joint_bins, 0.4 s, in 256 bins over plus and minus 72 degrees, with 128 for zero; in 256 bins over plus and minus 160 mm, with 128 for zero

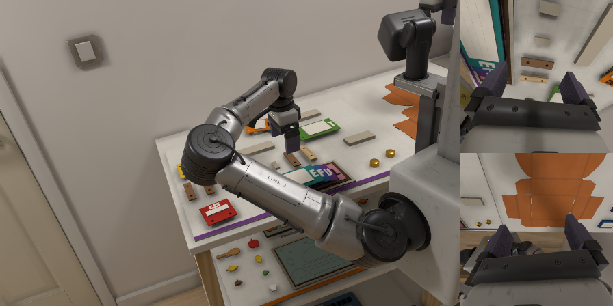R joints 164 49 -133 89 -48 111 -150, 402 -372 273, 0 0 -100, 0 -100 0, 94. L joints 128 40 -104 110 120 -91 -35, 441 162 92, 0 0 -100, 98 -20 0, 94. Torso joints 87. Base. Camera -381 684 684, 78 -33 -53, -48 -86 -16

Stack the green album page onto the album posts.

128 128 128 128 128 128 128 255 120 105 127 106 126 133 127 255 128 128 128 128
